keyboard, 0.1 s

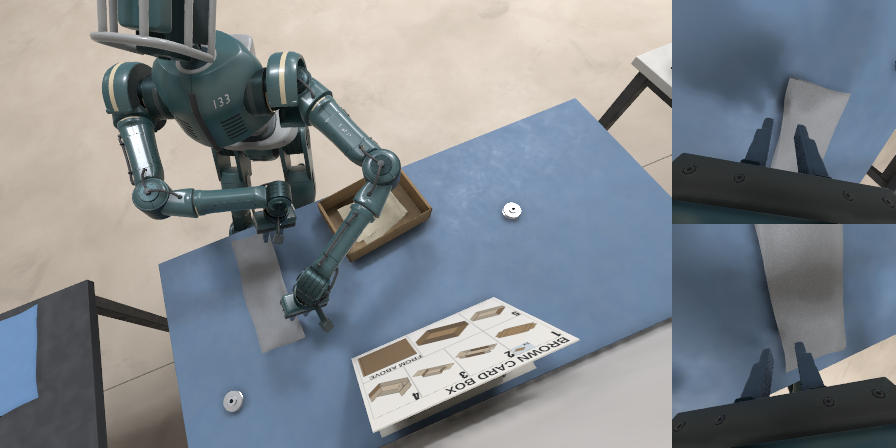R -303 949 409, -34 93 -14, -86 -37 -35, 28. L -211 950 177, -35 92 -15, -86 -38 -35, 28. Base. Camera 1776, -10 90 42, 99 11 0

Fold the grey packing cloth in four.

R> a3 r8 l1 L> a2 r5 w1 i1 q2 l1
